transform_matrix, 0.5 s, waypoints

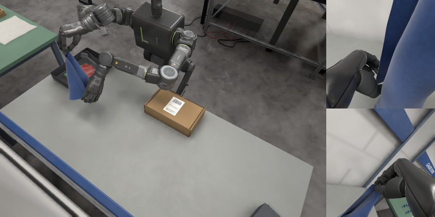R 617 -67 1278, 46 -27 -85, 73 -43 53, 0, tips 15 40 125, 21 51 126, 4 49 126, -13 47 122, -27 49 109. L 630 -33 1021, 31 -48 -82, -83 -55 0, 30, tips 15 -24 124, 21 -69 125, 4 -69 126, -13 -70 122, -28 -71 109. Base. Camera 1019 671 1883, -51 -31 -80, -55 83 3
right matrix: 0.504 0.731 0.459 0.617 0.863 -0.427 -0.269 -0.067 0.000 0.532 -0.847 1.278; gripper: 0.000; thumb: 0.015 0.040 0.125; index: 0.021 0.051 0.126; middle: 0.004 0.049 0.126; ring: -0.013 0.047 0.122; little: -0.027 0.049 0.109
left matrix: 0.452 -0.835 0.314 0.630 -0.682 -0.551 -0.482 -0.033 0.575 0.004 -0.818 1.021; gripper: 0.030; thumb: 0.015 -0.024 0.124; index: 0.021 -0.069 0.125; middle: 0.004 -0.069 0.126; ring: -0.013 -0.070 0.122; little: -0.028 -0.071 0.109
base: 0.000 0.000 0.000

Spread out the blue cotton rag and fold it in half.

right matrix: 0.504 0.731 0.459 0.617 0.863 -0.426 -0.269 -0.068 -0.001 0.532 -0.846 1.278; thumb: 0.020 0.074 0.107; index: 0.019 0.029 0.116; middle: 0.005 0.040 0.121; ring: -0.013 0.048 0.122
left matrix: 0.451 -0.836 0.313 0.630 -0.682 -0.549 -0.482 -0.033 0.575 0.004 -0.818 1.021; gripper: 0.031; middle: 0.004 -0.069 0.125; little: -0.028 -0.072 0.109
